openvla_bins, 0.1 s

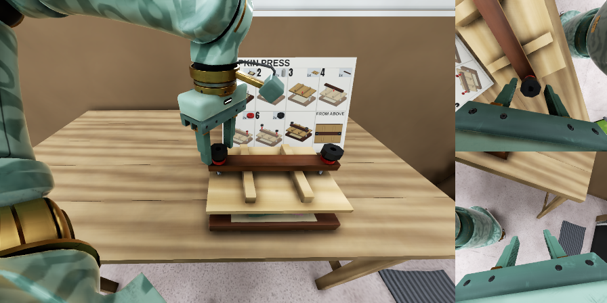R 393 231 52, -2 40 91, 86 -46 22, 50. L -20 -4 307, -1 76 65, -63 50 -60, 56. Base. Head 34 41. Camera 356, 0 -75 -66

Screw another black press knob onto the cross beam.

128 128 128 128 128 128 116 128 128 128 128 128 128 122 128 128 128 128 128
